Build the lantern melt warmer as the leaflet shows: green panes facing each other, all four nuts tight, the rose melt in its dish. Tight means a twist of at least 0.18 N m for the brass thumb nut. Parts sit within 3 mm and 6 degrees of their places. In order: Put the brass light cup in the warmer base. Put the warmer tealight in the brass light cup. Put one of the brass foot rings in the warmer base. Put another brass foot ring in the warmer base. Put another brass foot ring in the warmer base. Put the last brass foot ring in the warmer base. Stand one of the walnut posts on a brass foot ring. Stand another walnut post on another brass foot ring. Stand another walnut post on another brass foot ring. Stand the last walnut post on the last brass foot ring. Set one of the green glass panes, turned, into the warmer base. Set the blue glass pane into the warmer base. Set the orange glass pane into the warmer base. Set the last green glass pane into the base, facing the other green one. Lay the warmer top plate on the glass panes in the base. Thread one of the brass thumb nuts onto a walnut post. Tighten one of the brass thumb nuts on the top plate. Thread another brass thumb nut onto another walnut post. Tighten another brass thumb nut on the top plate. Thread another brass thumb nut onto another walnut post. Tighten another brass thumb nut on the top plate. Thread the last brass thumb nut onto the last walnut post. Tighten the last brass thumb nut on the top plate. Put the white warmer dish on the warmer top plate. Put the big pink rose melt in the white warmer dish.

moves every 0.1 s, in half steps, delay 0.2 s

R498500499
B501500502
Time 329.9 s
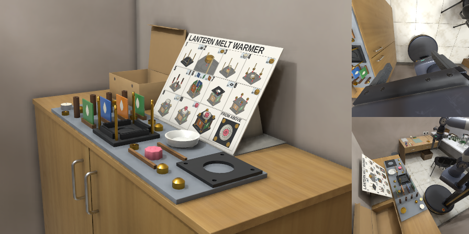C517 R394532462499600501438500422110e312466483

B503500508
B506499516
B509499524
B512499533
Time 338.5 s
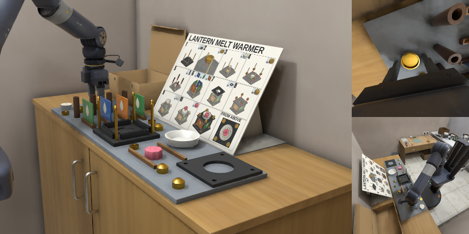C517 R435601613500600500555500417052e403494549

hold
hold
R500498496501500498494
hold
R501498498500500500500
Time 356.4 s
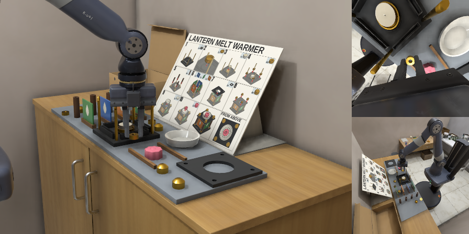C517 R475590516500600500599500514023e412475500

R452408525
R455444524
R470482515
R484504506
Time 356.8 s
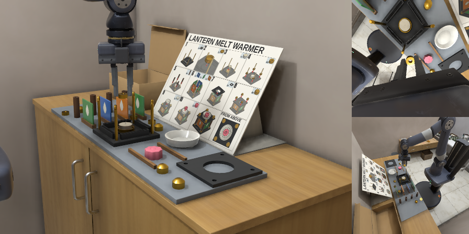C517 R466564522500600500599500514023e392468496

R495508502
R497504501
hold
hold
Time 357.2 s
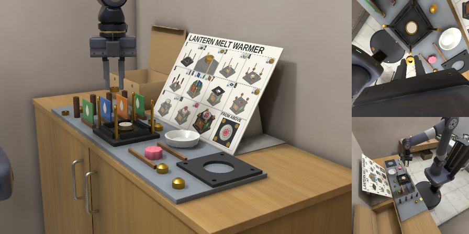C517 R463564523499600500599501514023e391468496

hold
hold
R502518501
R502534501
R502540501
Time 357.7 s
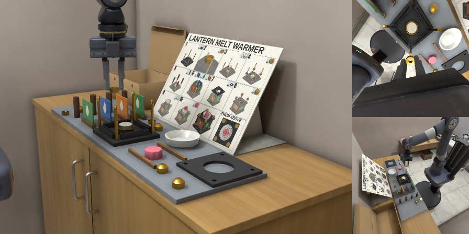C517 R463566524499600500599501514023e392468497

R502536501
R500530500
R499528497
R499542497
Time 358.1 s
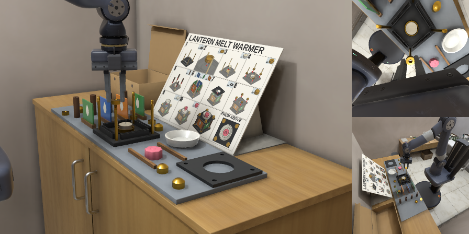C517 R463574524499600500599501514023e396469498

R501560498
R501566498
R501562498
R500546500
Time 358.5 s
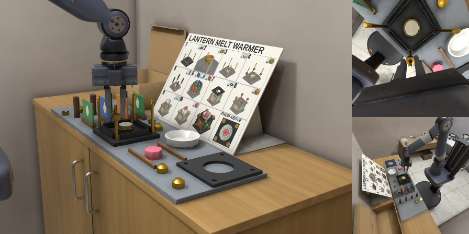C517 R463586524499600500599501514023e403472501

R500530500
R500516500
R501510498500500500515
R501506498500500500512
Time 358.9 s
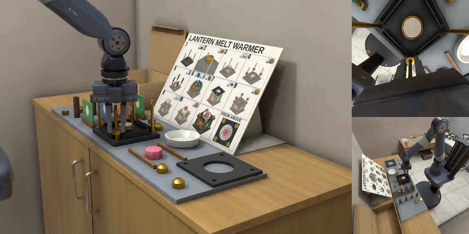C517 R463593524499600500599501514023e407474503

hold
R498498499
hold
hold
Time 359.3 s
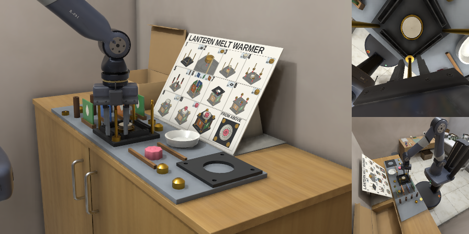C517 R463594523499600500599501514035e408474503

hold
R498478504
R497454512500500500503
R494428534500502500500
R496414561500504500500
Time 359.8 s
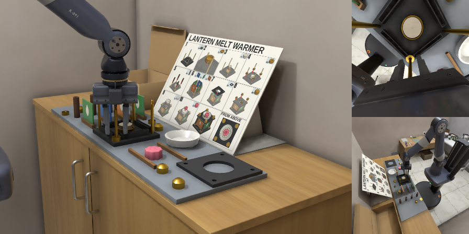C517 R463591524499600500599501514035e405473502

R513416588500504500500
R533430603500506500500
R550452612502506501500
R562474611502506501500
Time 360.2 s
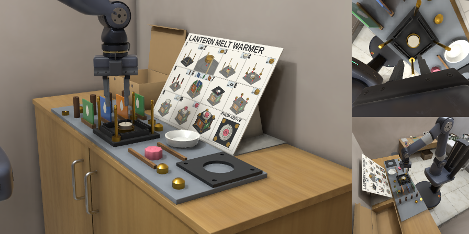C517 R463576536500600500599500512038e400471504

R570502608500506500500
R567530598501506498500
R549564569
R528586536503502499500
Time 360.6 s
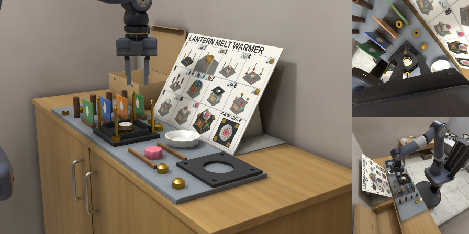C517 R478570563499600499600501507038e415482520

R512586512
R504572502
R499548497
R499528497
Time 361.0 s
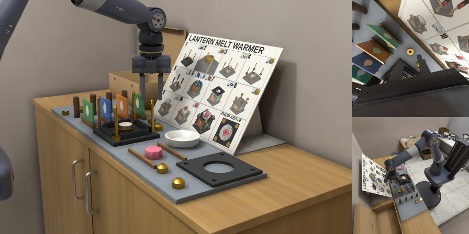C517 R484586571500600500600500505038e422489526

R499512497
hold
hold
hold
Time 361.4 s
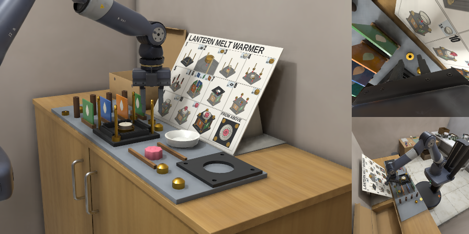C517 R484593571500600500600500505038e424491527

hold
R497514497
R497526497
R499530497
R498524499
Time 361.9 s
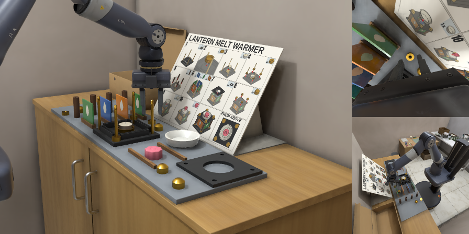C517 R483596570500600500600500505038e425492528

R498518499
R499510497
hold
hold
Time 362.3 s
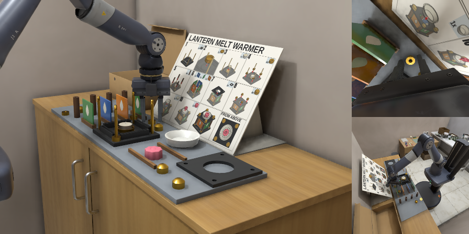C517 R483600570500600500600500505038e426493529

R498498499500500500478
hold
hold
hold
hold
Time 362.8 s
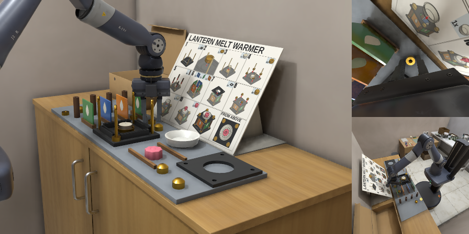C517 R483601570500600500600500505024e426494529

hold
hold
R499498497500500500490
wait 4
R499476497
R497448497
R492414492
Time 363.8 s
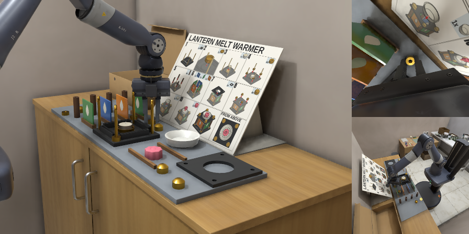C517 R483600570500600500600500505023e426493528

R486388487
R473378478
R461384468499500502500
R456412464
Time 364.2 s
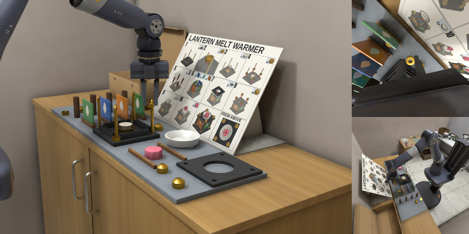C517 R481580569500600500600500505023e417484522

R459446468
R470476474
R481496483
R492504492
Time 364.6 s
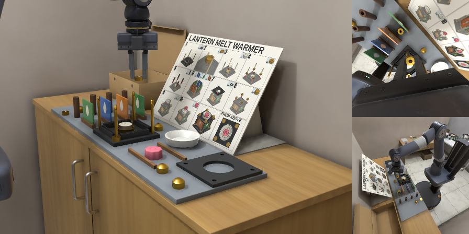C517 R473564562500600500600500505023e407476514

hold
hold
hold
R498518499
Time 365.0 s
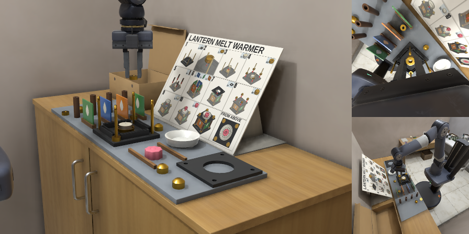C517 R471564561499600500600501505023e407476514

R498536499
R498542499
R499534497
R499528497
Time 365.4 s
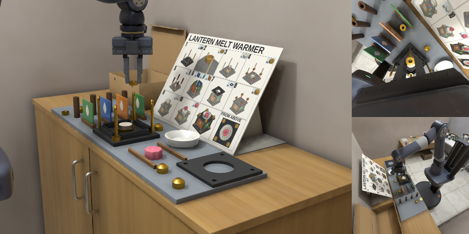C517 R471570561499600500600501505023e408477515

R500526500
R500540500
R500558500
R500568500
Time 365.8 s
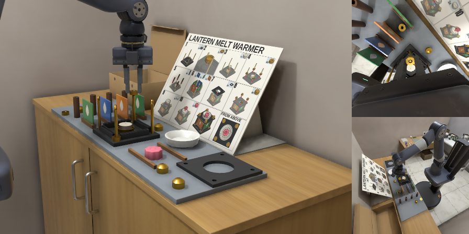C517 R471578561499600500600501505023e411479517

R500564500
R499548502
R500532500
R500518500
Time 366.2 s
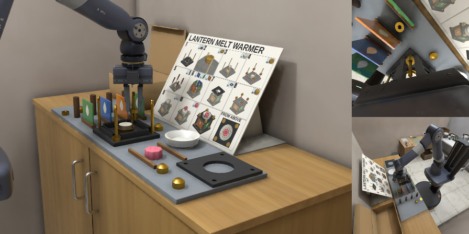C517 R471591561499600500600501505023e415482521

R502510501502500501514
R502504501502500501512
hold
hold
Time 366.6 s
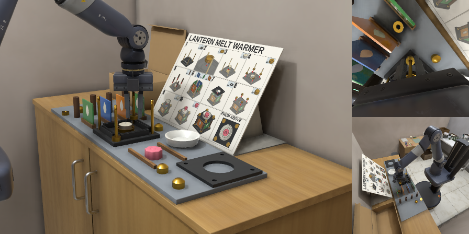C517 R471595561499600500600501505032e417484522

hold
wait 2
R497476501
R497450507500504500503
R495422526500522500500
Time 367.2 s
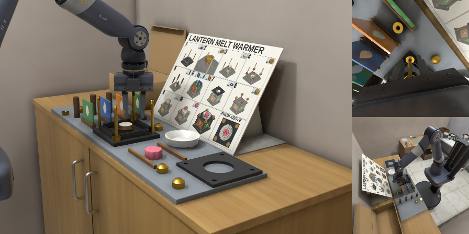C517 R471594561499600500600501505035e416483521

R494406545500546500500
R492408555500576500500
R491428553501594498500
R492452549501588498500
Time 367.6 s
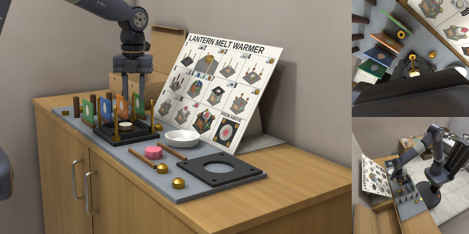C517 R471579567499600500599501488035e412480520

R494472545500574500500
R497502533500556500500
R497524523502544501500
R497530512502528501500
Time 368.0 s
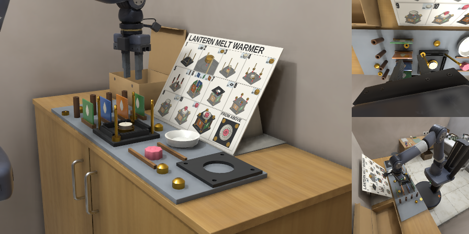C517 R469568579500600500569500428038e410481525

R497524501500516500500
R499512497
hold
hold
